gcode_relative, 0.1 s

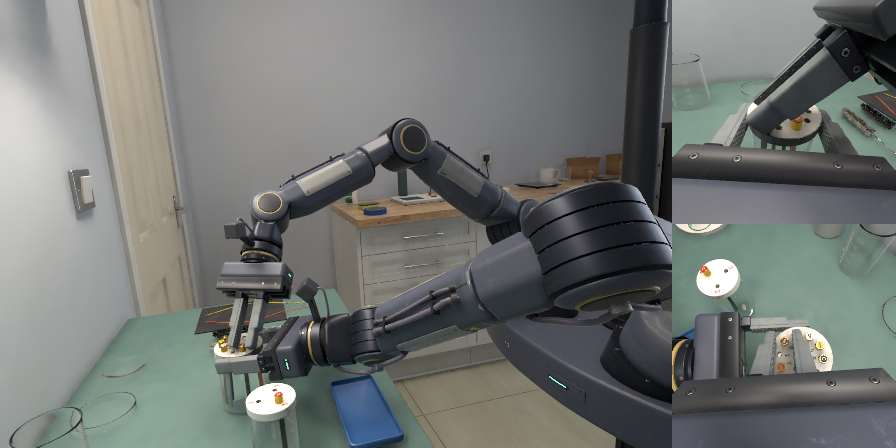R 684 2 116, 29 59 -75, 90 -44 0, 18. L 696 -21 87, 89 -42 -16, -42 -91 -1, 74. Camera 641 574 391, -19 -96 -19, -97 21 -8

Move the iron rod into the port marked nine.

T1 G91 G1 X-0.3 Y0.2 Z1.5 A0.0 B0.0 C0.0 S23.8
T2 G91 G1 X0.0 Y0.0 Z0.0 A0.0 B0.0 C0.0 S64.6
